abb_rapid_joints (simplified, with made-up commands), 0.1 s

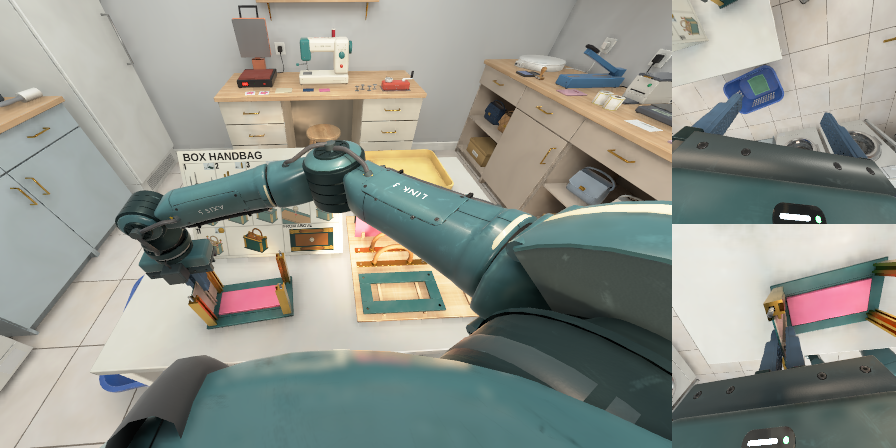R joints 81 -5 -98 63 -94 79 88, 479 85 111, 0 0 -100, -34 -94 0, 7. L joints 131 55 -113 79 -69 105 -120, 475 377 426, 0 0 -100, -61 79 0, 110. Torso joints 471. Base. Head -29 46. Camera 100 -39 580, 61 -34 -72, -49 -87 0
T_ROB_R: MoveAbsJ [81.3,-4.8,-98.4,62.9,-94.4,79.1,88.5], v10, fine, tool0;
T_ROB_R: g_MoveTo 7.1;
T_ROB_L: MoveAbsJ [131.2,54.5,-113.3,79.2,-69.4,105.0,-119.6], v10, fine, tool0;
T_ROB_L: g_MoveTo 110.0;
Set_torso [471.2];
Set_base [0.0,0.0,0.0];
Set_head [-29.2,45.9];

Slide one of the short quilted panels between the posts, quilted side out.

T_ROB_R: MoveAbsJ [80.4,-5.0,-98.9,62.3,-95.0,78.2,88.3], v80, fine, tool0;
T_ROB_R: g_MoveTo 0.0;
Set_head [-29.1,45.9];
